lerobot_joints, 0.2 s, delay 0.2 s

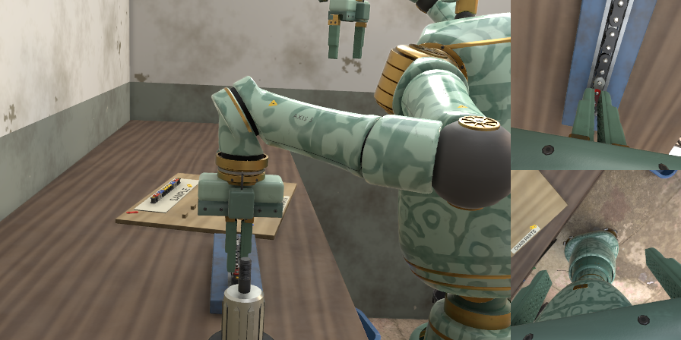R joints 142 33 -94 106 -93 120 -146, 394 -118 1172, 0 0 -100, 0 -100 0, 110. L joints 117 129 -105 132 120 -116 -8, 210 510 899, 0 0 -100, -77 -63 0, 6. Torso joints 265. Camera -229 1091 1205, 57 -79 -23, -81 -59 5
{"right_j1.pos": 141.8, "right_j2.pos": 32.6, "right_j3.pos": -94.4, "right_j4.pos": 106.3, "right_j5.pos": -92.8, "right_j6.pos": 120.4, "right_j7.pos": -146.3, "right_grip.pos": 100, "left_j1.pos": 117.0, "left_j2.pos": 129.1, "left_j3.pos": -105.4, "left_j4.pos": 132.2, "left_j5.pos": 119.5, "left_j6.pos": -116.4, "left_j7.pos": -7.6, "left_grip.pos": 5, "t1.pos": 265.2}

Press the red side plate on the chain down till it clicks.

{"right_j1.pos": 141.7, "right_j2.pos": 32.1, "right_j3.pos": -94.4, "right_j4.pos": 105.8, "right_j5.pos": -92.9, "right_j6.pos": 120.5, "right_j7.pos": -146.4, "right_grip.pos": 100, "left_j1.pos": 118.1, "left_j2.pos": 129.1, "left_j3.pos": -108.7, "left_j4.pos": 131.3, "left_j5.pos": 116.4, "left_j6.pos": -114.3, "left_j7.pos": -9.2, "left_grip.pos": 7, "t1.pos": 264.7}
